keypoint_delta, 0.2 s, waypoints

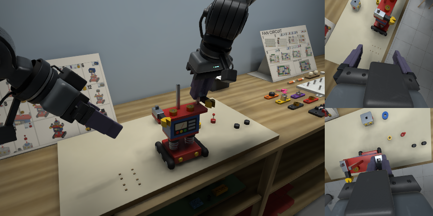R 92 225 505, -17 92 34, 92 2 39, 19. L -132 204 341, 48 77 41, 65 0 -76, 90. Base. Camera 430, -2 47 88, 100 4 0

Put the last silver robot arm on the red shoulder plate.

R499506496510499511493497504 L500500500 B500500500
